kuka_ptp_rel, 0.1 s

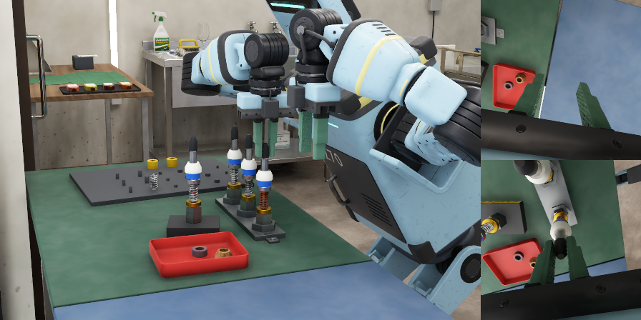R joints 132 -4 -73 97 -76 104 -159, 349 93 184, 0 1 -100, -99 12 0, 17. L joints 155 69 -85 123 121 -113 60, 354 323 242, 0 1 -100, 1 100 1, 46. Torso joints 352. Base. Camera 882 1385 531, -34 -91 -25, -94 35 1

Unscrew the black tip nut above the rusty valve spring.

R: PTP_REL {A1 3.15, A2 1.03, A3 -3.21, A4 0.22, A5 2.62, A6 -3.76, A7 10.37}
R: GRIP(31.8)
L: PTP_REL {A1 -0.05, A2 0.05, A3 -0.02, A4 0.10, A5 -0.02, A6 0.05, A7 0.03}
